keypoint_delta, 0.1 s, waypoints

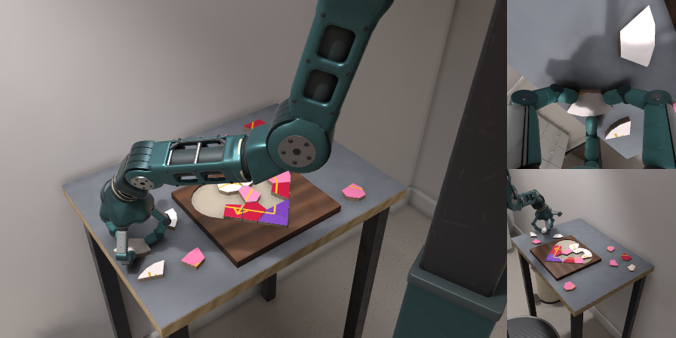R -232 726 697, 0 100 -1, 83 0 -56, 41, tips 0 -31 137, 24 14 136, -24 14 136. Base. Camera 731, 0 61 80, 100 0 0

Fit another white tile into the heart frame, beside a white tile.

R499480499514500494490500510t500502499i496498498m504498499 B500500500
